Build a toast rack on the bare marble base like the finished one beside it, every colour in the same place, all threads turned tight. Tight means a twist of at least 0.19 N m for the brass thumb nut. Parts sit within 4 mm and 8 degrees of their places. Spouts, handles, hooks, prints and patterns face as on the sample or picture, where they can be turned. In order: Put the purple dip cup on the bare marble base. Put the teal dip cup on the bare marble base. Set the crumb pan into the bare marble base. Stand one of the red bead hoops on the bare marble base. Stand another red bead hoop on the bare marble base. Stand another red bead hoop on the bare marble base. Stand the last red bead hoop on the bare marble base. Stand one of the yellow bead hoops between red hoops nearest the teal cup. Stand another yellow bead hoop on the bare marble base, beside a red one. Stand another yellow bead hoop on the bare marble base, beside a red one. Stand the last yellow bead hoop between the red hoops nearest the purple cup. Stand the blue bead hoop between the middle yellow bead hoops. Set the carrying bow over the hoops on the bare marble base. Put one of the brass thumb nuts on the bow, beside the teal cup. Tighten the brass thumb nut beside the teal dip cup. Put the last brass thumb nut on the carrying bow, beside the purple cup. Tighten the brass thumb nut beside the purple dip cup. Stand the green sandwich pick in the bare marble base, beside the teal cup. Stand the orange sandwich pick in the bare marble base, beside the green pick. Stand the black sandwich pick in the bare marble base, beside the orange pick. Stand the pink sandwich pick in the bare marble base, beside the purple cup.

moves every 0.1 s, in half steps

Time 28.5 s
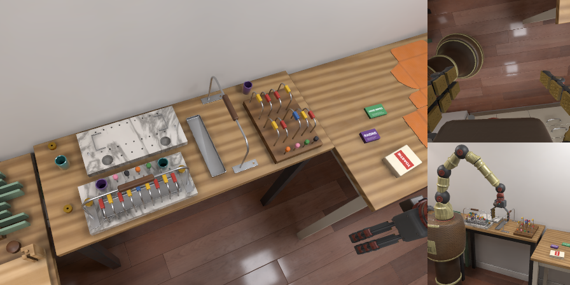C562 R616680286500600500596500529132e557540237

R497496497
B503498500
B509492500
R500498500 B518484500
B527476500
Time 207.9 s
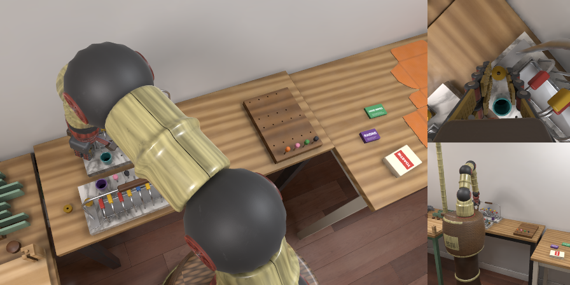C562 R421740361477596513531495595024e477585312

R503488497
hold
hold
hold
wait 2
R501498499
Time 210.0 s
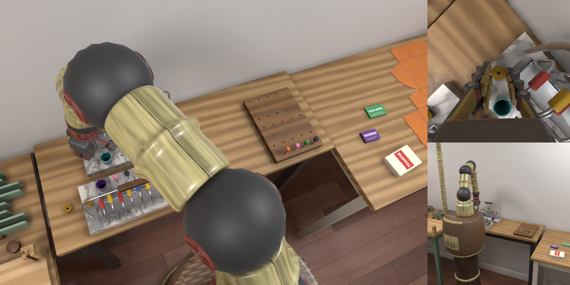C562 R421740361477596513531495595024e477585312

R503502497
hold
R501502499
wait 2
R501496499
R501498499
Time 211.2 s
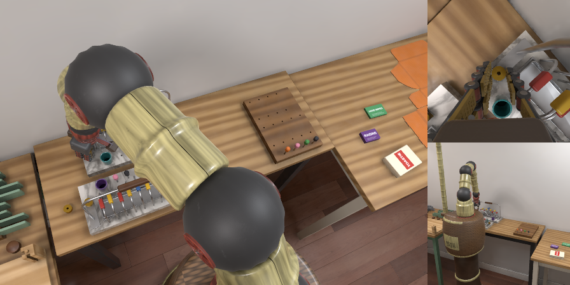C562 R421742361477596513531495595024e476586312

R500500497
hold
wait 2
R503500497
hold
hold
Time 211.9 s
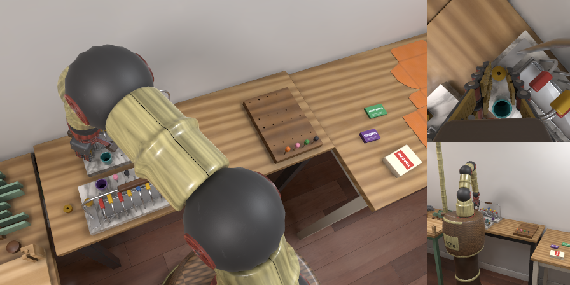C562 R421742361477596513531495595024e476586312

R504500499500502500500
hold
R503500497
hold
R504502496
hold
R502500496
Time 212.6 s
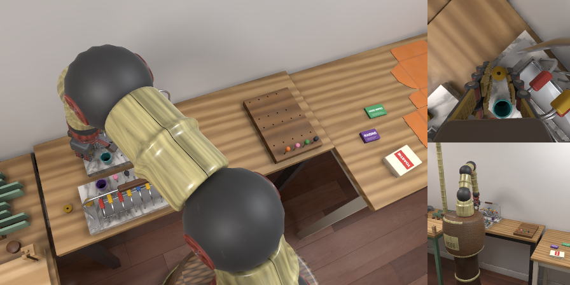C562 R421742361477596513532495595024e476586312

R500500497
R501500499
R503500500
hold
hold
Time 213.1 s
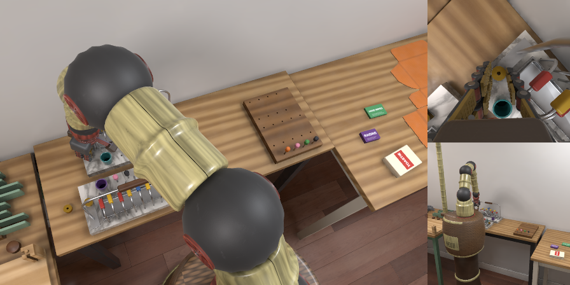C562 R421742361477596513532495595024e476586312

R504502502
R506500500
hold
R507500499
R509500498
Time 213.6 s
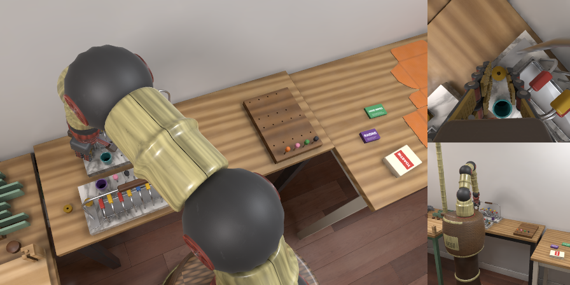C562 R421742361477596513531495595024e476586312

R507500496
hold
R507500493
R506502492
R505502493
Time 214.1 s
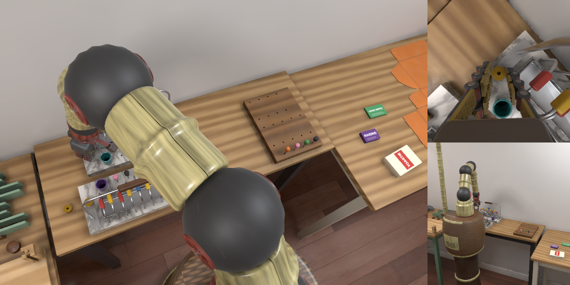C562 R421742361476596513532495595024e477586312

hold
R503502492
R500502492
R500502494
hold
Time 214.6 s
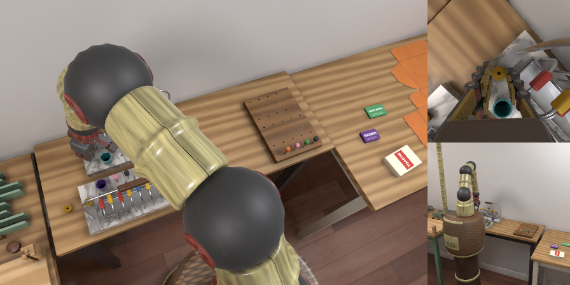C562 R421742361477596513532494595024e476586312

R500502497
R501502499
R503502500499502501500
R506502500
R507500502500502500500
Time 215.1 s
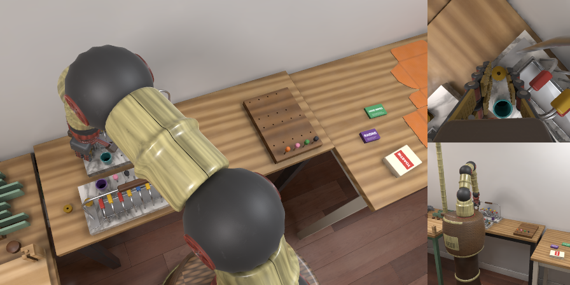C562 R421742361477596513532495594024e476586312

hold
R508500500
R507500499
hold
R507500502
R508500503
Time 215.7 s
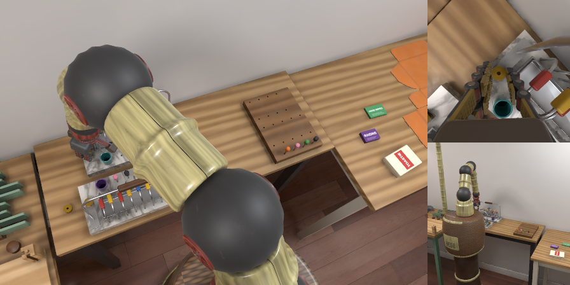C562 R421742361477596513533495594024e476586312

R510502505
R504496499500500500500
hold
hold
R504496499
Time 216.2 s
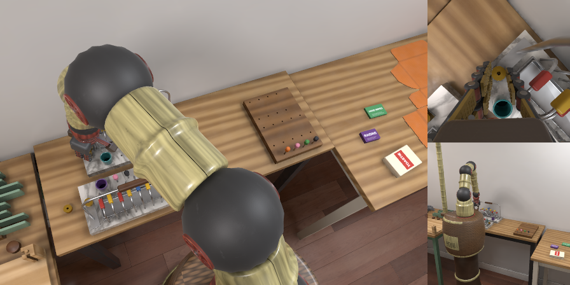C562 R421742361477596513532496594024e477586312

hold
R503496497
hold
hold
hold
R503496497500500500510
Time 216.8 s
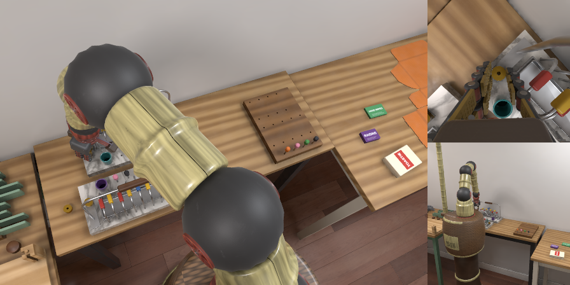C562 R421742361477596513533495594024e476586312

R503496497500500500506
hold
hold
hold
hold
